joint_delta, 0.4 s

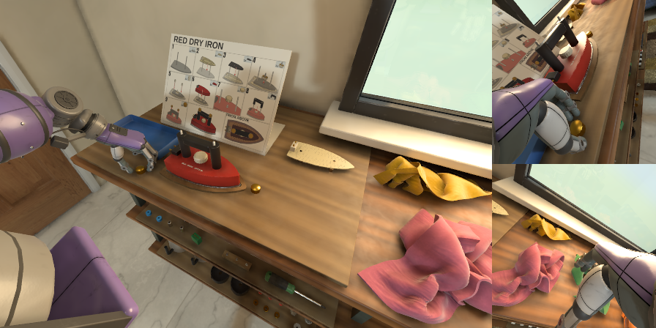R joints 99 61 -46 135 63 -99 61, 462 -202 218, 0 0 -100, 100 0 0, 96, tips 15 -12 123, 21 106 124, 4 106 125, -13 107 122. L joints 146 113 -122 83 117 -62 -70, 316 574 29, 0 1 -100, -85 53 1, 35, tips 15 -21 125, 23 -72 125, 7 -72 126, -10 -40 66. Torso joints 334. Base. Head 41 43. Camera 174 54 460, 55 48 -68, 65 -76 0

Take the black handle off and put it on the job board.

R503499502499503497500500 L440531683616419461724499t500499500i500500501r500499499 T498 B500500500 E500500
